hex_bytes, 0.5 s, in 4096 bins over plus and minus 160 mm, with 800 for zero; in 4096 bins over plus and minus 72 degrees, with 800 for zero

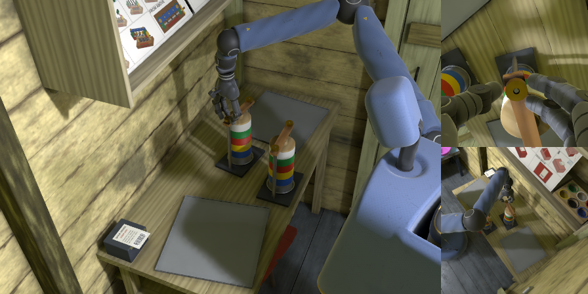R -28 1140 1517, 0 100 0, -60 -1 80, 30, tips 0 -27 177, 15 26 178, -15 25 178. Base. Camera 1432, -3 65 76, 100 5 0

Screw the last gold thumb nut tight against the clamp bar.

7F68007EC807808347CCE800800800800800800800800800800800800
